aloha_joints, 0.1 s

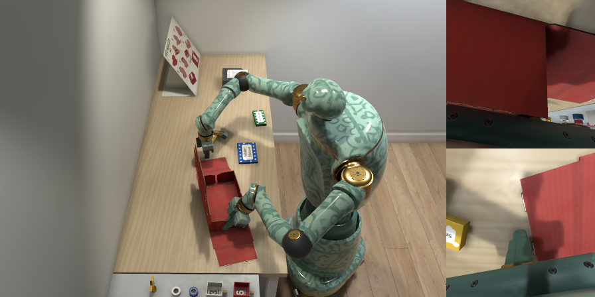R joints 96 53 -94 98 112 -96 76, 535 -293 12, 0 -1 -100, 2 100 -1, 0. L joints 97 35 -104 119 66 -91 120, 545 120 24, 58 -1 -81, 2 100 0, 2. Torso joints 209. Base. Camera 744 1022 1389, -15 -69 -71, -97 23 -2
[1.700, 0.614, -1.824, 2.071, 1.161, -1.588, 2.102, 0.02, 1.671, 0.923, -1.638, 1.708, 1.956, -1.681, 1.323, 0.00, 0.209, 0.000, 0.000, 0.000]

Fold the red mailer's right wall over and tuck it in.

[1.690, 0.616, -1.828, 2.066, 1.139, -1.575, 2.094, 0.00, 1.666, 0.897, -1.640, 1.706, 1.952, -1.672, 1.343, 0.00, 0.208, 0.000, 0.000, 0.000]
